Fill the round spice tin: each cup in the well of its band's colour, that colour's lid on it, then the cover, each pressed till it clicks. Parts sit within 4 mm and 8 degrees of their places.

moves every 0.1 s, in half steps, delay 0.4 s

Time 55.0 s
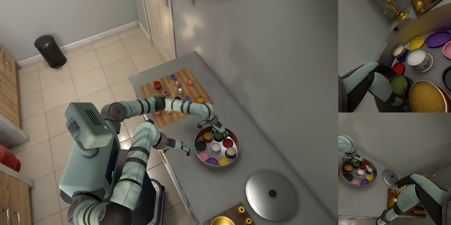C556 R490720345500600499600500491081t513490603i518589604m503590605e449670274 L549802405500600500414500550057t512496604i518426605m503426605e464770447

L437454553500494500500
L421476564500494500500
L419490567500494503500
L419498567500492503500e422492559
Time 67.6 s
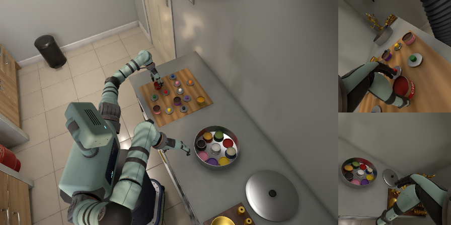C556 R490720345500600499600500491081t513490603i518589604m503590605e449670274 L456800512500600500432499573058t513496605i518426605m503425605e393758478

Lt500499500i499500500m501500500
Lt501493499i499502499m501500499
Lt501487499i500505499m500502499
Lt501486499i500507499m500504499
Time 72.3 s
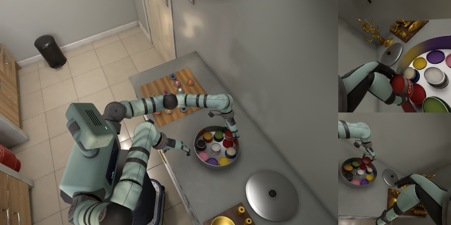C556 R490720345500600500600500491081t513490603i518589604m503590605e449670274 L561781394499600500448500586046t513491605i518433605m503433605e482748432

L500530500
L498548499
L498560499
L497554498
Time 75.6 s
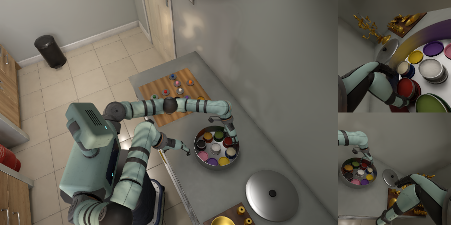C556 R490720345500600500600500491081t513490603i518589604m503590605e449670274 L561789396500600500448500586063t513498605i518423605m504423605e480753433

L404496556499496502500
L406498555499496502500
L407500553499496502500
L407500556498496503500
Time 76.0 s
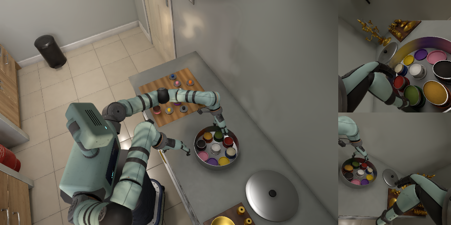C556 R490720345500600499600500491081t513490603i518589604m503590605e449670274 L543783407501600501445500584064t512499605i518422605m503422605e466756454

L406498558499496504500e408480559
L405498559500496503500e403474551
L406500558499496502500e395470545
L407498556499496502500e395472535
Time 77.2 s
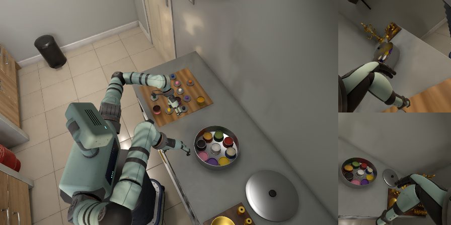C556 R490720345500600500600500491081t513490603i518589604m503590605e449670274 L481784444501600500437501578064t512499605i518422605m503422605e399751481

L433520540
L453512527500498503500
L474506516
hold
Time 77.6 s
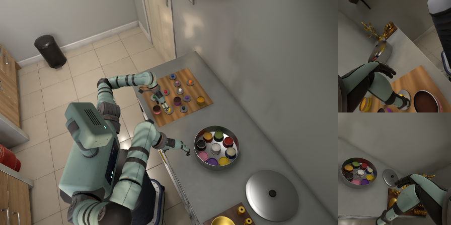C556 R490720345500600500600500491081t513490603i518589604m503590605e449670274 L462789456501600500434501575064t512499605i518422605m503422605e377757474

hold
hold
hold
hold
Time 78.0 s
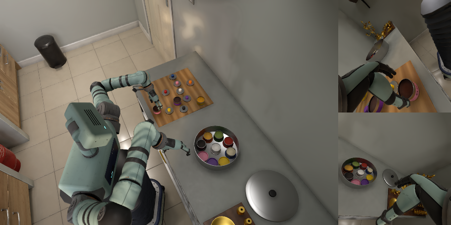C556 R490720345500600499600500491081t513490603i518589604m503590605e449670274 L456792460500600500433500575064t512499605i518422605m503422605e371757471

hold
L501498498
hold
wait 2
L497512498
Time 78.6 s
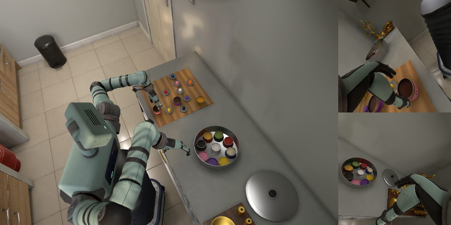C556 R490720345500600499600500491081t513490603i518589604m503590605e449670274 L456792460500600500433500575064t512499605i518422605m503422605e372757471

L495528496t500498500i500503500m500503500
L497534498t500497500i500502500m500501500
L497534498t500492500i500505500m500503500
L497524498t500496500m500504500
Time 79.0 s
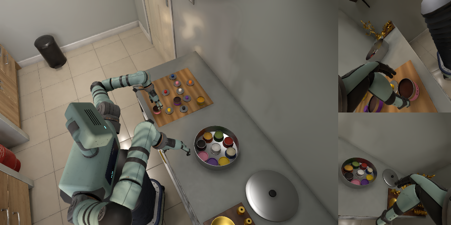C556 R490720345500600499600500491081t513490603i518589604m503590605e449670274 L456794460500600500433500575064t512499605i518422605m503422605e372758471

L498512499t500493500i500509500m500510500
Lt500489500i500512500m500512500
Lt500497500i500504500m500506500
Lt500496500m500498500
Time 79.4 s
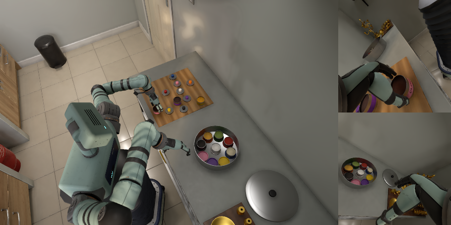C556 R490720345500600499600500491081t513490603i518589604m503590605e449670274 L456801459500600500433500575055t513494605i518427605m503425605e371762469

Lt501490499i500503499m500499499
Lt501486498i500506499m500501499
hold
Lt501486498i499511499m500507499
hold
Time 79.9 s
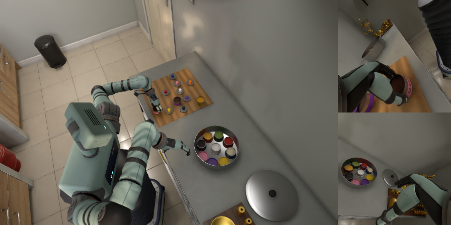C556 R490720345500600499600500491081t513490603i518589604m503590605e449670274 L456801460500600500433500575048t513491605i518431605m503430605e371763469

hold
L497480498i500511499m501506499
L500458497
L503434492e505472516
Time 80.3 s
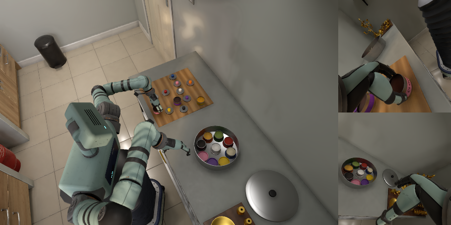C556 R490720345500600499600500491081t513490603i518589604m503590605e449670274 L456801459500600500433500575046t513489604i517431605m503431605e371763469

L510418483e515460523
L526422464
L541436443498502499500
L552460429
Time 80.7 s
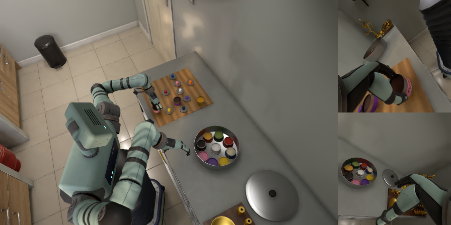C556 R490720345500600499600500491081t513490603i518589604m503590605e449670274 L457793459500600500433500575046t513490604i518431605m504431605e372759471

L559482422500502500500
L562494419500504500500
L562496419
L563498417500502497500
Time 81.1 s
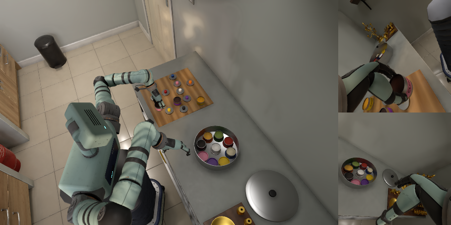C556 R490720345500600499600500491081t513490603i518589604m503590605e449670274 L465780448500600500434500575046t513490604i518432605m504431605e382750478

L561498416500504497500
Re502500501 L559498419e606450498
Re502500501 L557498425498502499500e603454488
Re500500500 L555496431e596492484
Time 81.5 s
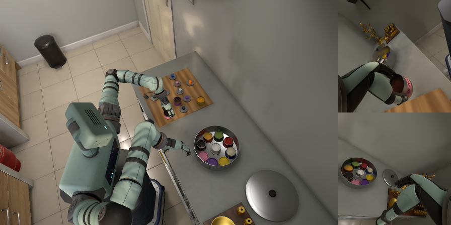C556 R490720345500600499600500491081t513490603i518589604m503590605e449670274 L482780428499600501436499577046t513490604i518432605m504431605e403742483

L555496431498502496500e591546477
L557498425
L559498419498504499500
L562496414
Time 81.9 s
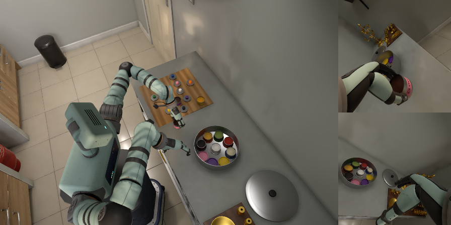C556 R490720345500600500600500491081t513490603i518589604m503590605e449670274 L493780414499600501437498578046t513490604i518432605m504431605e426733481

L564496413501504498500
L562498414
L557498418500504497500
L548498431
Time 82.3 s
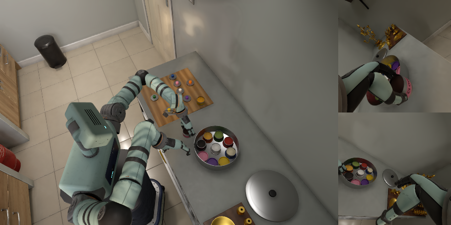C556 R490720345500600499600500491081t513490603i518589604m503590605e449670274 L507780397499600500439499579046t513490604i518432605m504431605e448746472

L535498449
L522498467500502497500
hold
hold
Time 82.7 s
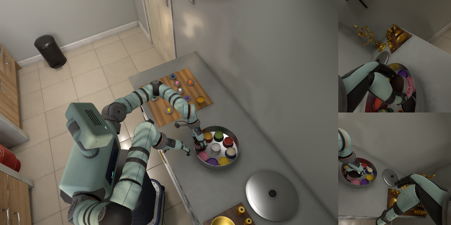C556 R490720345500600499600500491081t513490603i518589604m503590605e449670274 L521780380499600500440499580046t513490604i518432605m504431605e465752457

hold
L498512496
L499530492
L498548493
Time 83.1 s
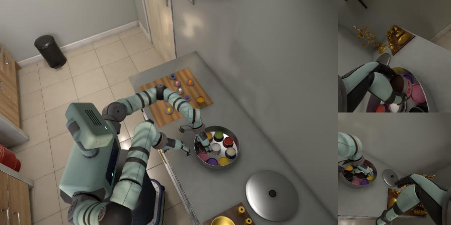C556 R490720345500600499600500491081t513490603i518589604m503590605e449670274 L523780377500600500441500581046t513490604i518432605m504431605e468753453

L498562496
L498556499
L497544500e490534490
L497532498
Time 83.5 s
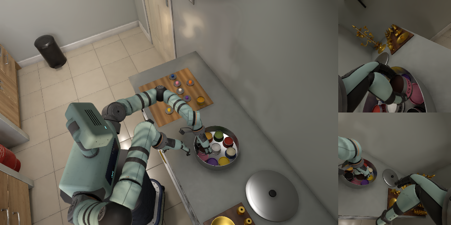C556 R490720345500600500600500491081t513490603i518589604m503590605e449670274 L523789376500600500441500581046t513490604i518432605m504431605e467757453

L498522499t500489499i500507499m500504499
L498514499t500496500i500502500m500501500
L497510498t500501500i500499500m500499500
L497504498t500501500i500499500m500499500
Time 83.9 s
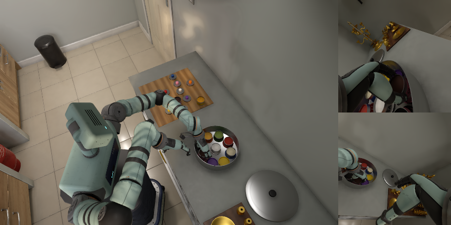C556 R490720345500600499600500491081t513490603i518589604m503590605e449670274 L523799376500600500441500581046t513490604i518432605m504431605e464764451

L498500499t500502500i500498500m500498500
Lt500502500i500498500m500497500
Lt500504500i500496500m500496500
Lm500498500
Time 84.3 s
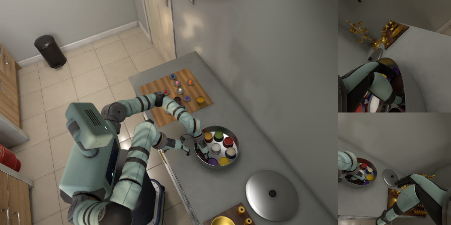C556 R490720345500600499600500491081t513490603i518589604m503590605e449670274 L523802376500600500441500581049t513492604i518431605m503430605e464766451

Lt500502500
hold
hold
L497494500i499500500
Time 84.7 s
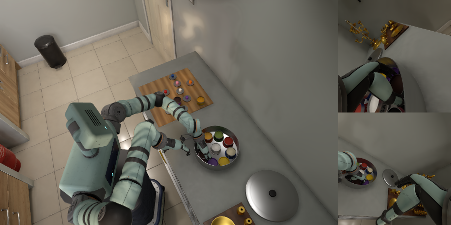C556 R490720345500600499600500491081t513490603i518589604m503590605e449670274 L523802376500600500441500581056t513495604i518427605m503426605e464766451

L498478499
L498456499t500502500i500497500m500497500
L495430504t500504500i500496500m500496500
L491414516500502500500
L481432550500506500500
L469460584502508501500
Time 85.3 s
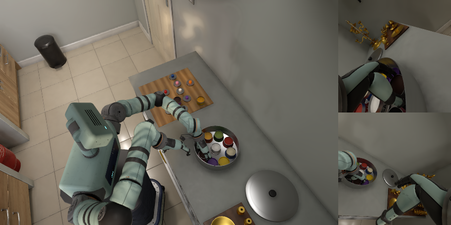C556 R490720345500600499600500491081t513490603i518589604m503590605e449670274 L524799376500600500441500581057t513495604i518426605m503426605e465763451

L464480600500508503500
L463492604499510502500e430480563
L462498606500510500500e424480556
L463500604502510501500e423474551
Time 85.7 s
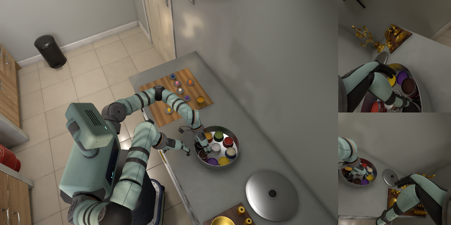C556 R490720345500600500600500491081t513490603i518589604m503590605e449670274 L521784384501600500443500582064t513499604i518423605m503423605e460753461

L463500604502510501500
L463500604502510501500
L462500606502510501500
L462500606502510501500
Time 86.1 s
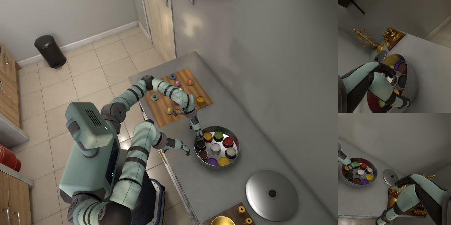C556 R490720345500600500600500491081t513490603i518589604m503590605e449670274 L513783407501600500449501586064t513499604i518423605m503423605e443747474

L462502606502510501500
L463508604502510501500e453500510
L463514604502510501500
L463518605502508501500
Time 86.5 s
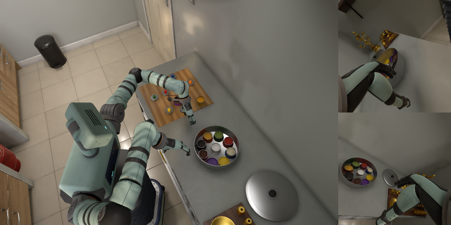C556 R490720345500600500600500491081t513490603i518589604m503590605e449670274 L504783433501600500457500590064t513499604i518423605m503423605e428739481

L463522602502508501500
L465526596502508501500
L470522575502506501500
L478514551502506501500
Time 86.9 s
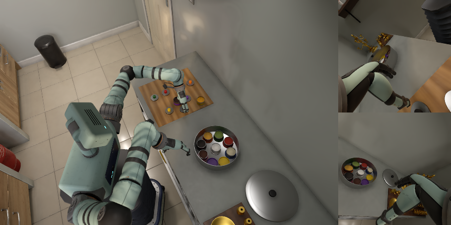C556 R490720345500600500600500491081t513490603i518589604m503590605e449670274 L497785454501600500463501593064t513499604i518423605m503423605e418740483

L487508528
hold
hold
hold
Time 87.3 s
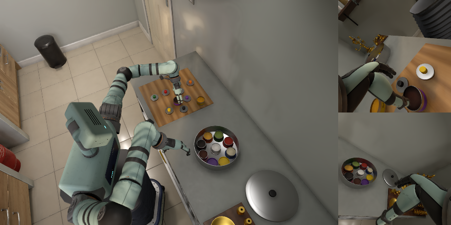C556 R490720345500600499600500491081t513490603i518589604m503590605e449670274 L490791473500600499469501595064t513499604i518423605m503423605e415743483

L497512500
L497530500t500497500i500503500m500503500
L498536499t500495500m500501500
L500534497t500498500m500502500
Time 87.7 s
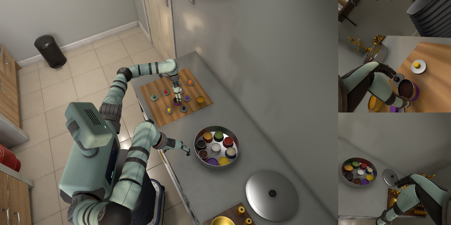C556 R490720345500600500600500491081t513490603i518589604m503590605e449670274 L490792474500600500470500595064t513499604i518423605m503423605e415743483

L498524499t500494500i500506500m500506500
L497512498t500489500i500511500m500512500
Lt500488500i500512500m500512500
Lt499500500i500501500m500499500
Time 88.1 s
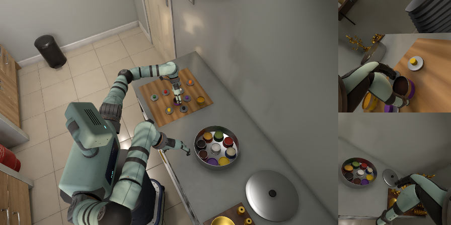C556 R490720345500600499600500491081t513490603i518589604m503590605e449670274 L490799475500600500470500595059t513496604i518425605m503424605e416748482

Lt500495500i500501500m500498500
Lt501489499i500505499m500500499
Lt501486499i500507499m500503499
Lt501486498i500510499m500506499
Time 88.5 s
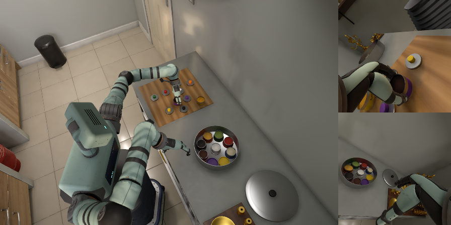C556 R490720345500600500600500491081t513490603i518589604m503590605e449670274 L490801474500600500470500595049t513492605i518431605m503431606e416749481

L498496499t501486498i499511499
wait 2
L497480498
L498458496
L501434491500498500500
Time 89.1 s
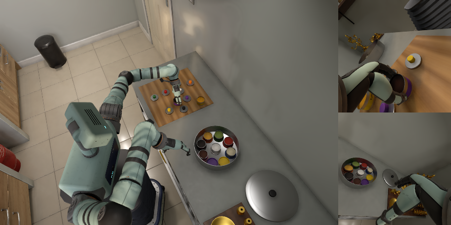C556 R490720345500600499600500491081t513490603i518589604m503590605e449670274 L490801475500600500470500595046t513490604i518431605m503431605e416749481

L504416481500494500500
L515420456500488500500
L523436430500482500500
L530460415500478500500
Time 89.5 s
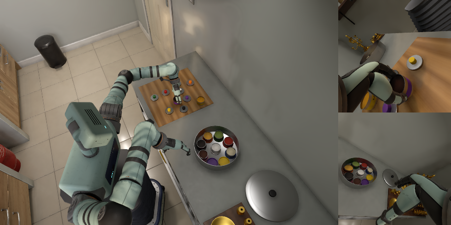C556 R490720345500600499600500491081t513490603i518589604m503590605e449670274 L490796474500600500469500595046t513490604i517432605m503431605e415744482

L536480407498476499500e520474497
L538490404498474499500e530472497
L536496403498474499500e536476494
L536496403498474499500e543482492
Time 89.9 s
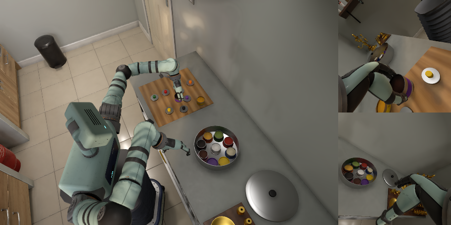C556 R490720345500600499600500491081t513490603i518589604m503590605e449670274 L495781463500600501459499591046t513490604i517432605m503431605e416736483

L536496403500474497500e551496491
Re505498504 L536498403500474497500e557522487
L536496403498474499500e565540483
L538498401498472499500e573552474
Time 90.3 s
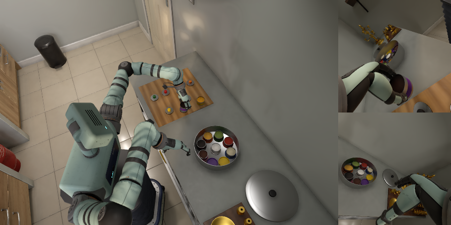C556 R490720345500600499600500491081t513490603i518589604m503590605e449670274 L503780442499600501442499582046t513490604i517432605m503431605e424729482

L540498401500472497500
L539496399500474497500
L537496398500474497500
L539496399500474497500
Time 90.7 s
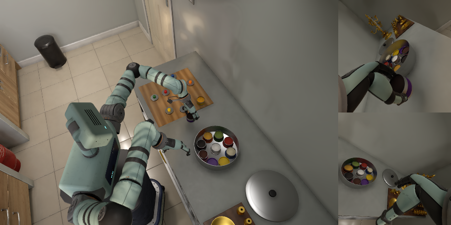C556 R490720345500600499600500491081t513490603i518589604m503590605e449670274 L512780422499600501427499568046t513490604i517432605m503431605e438736478

L537496401500474497500
L536496400501474498500
L536496400501474498500
L536496403500476497500
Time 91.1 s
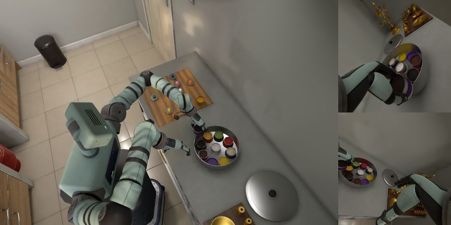C556 R490720345500600499600500491081t513490603i518589604m503590605e449670274 L521780400499600500414499552046t513490604i517432605m503431605e457745466

L534496409500478497500
L526498427501482498500
L515496449501488498500
L506496472500494497500
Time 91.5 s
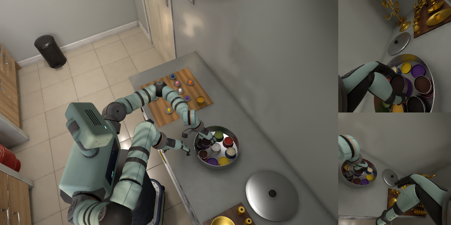C556 R490720345500600499600500491081t513490603i518589604m503590605e449670274 L530780379499600500406499533046t513490604i517432605m503431605e473749448

hold
hold
hold
L500512500
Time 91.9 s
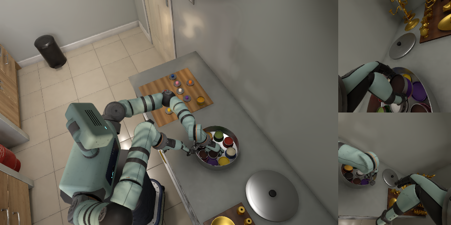C556 R490720345500600500600500491081t513490603i518589604m503590605e449670274 L536781366499600501402499522046t513490604i517432605m503431605e480749436

L500530500
L500548500
L498560499
L498554499
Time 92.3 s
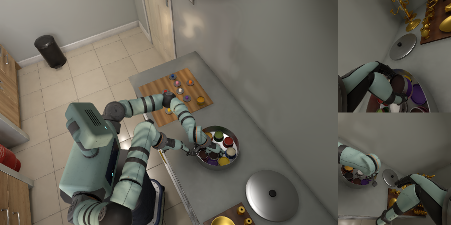C556 R490720345500600499600500491081t513490603i518589604m503590605e449670274 L536782365500600500402500522046t513490604i517432605m503431605e479750436

L497542500
L497532500
L497522498t501489499i500507500m500503500
L497514498t500496500i500502500m500501500
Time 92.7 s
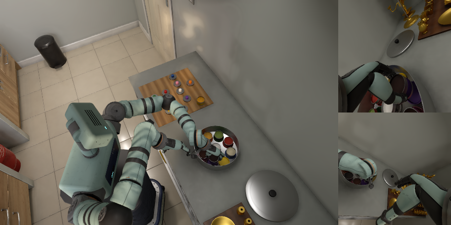C556 R490720345500600500600500491081t513490603i518589604m503590605e449670274 L536793365500600500402500522046t513490604i517432605m503431605e477757436

L497508500t500501500i500499500m500499500
L497506500t500502500m500499500
Lt500502500i500498500m500498500
L498498499t500502500i500498500m500498500
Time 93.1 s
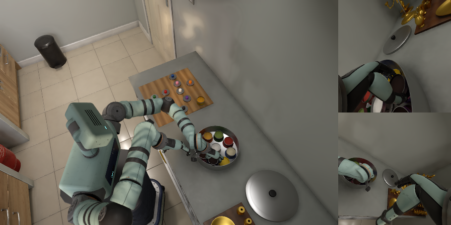C556 R490720345500600500600500491081t513490603i518589604m503590605e449670274 L536800365500600500402500522046t513490604i518431605m503431605e476760435

Lt500503500i500496500m500497500
Lt500503500i500497500
Lt500502500
hold
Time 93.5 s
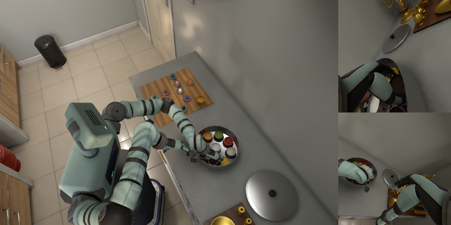C556 R490720345500600500600500491081t513490603i518589604m503590605e449670274 L536802365500600500402500522053t513494604i518428605m503428605e476761435

hold
L498494499
L498480499
L497460500t500503500i500497500m501497500
L496434502t500504500i500496500m501495500
L496418509500502500500
L494430542500508497500m500498500
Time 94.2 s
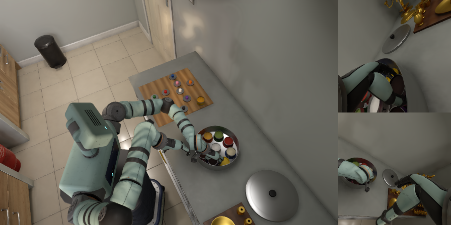C556 R490720345500600500600500491081t513490603i518589604m503590605e449670274 L536799365500600500402500522056t513495605i518426605m503427605e476760435

L493454577498514496500
L492476596498518496500
L492488603499518494500
L491494605499518494500
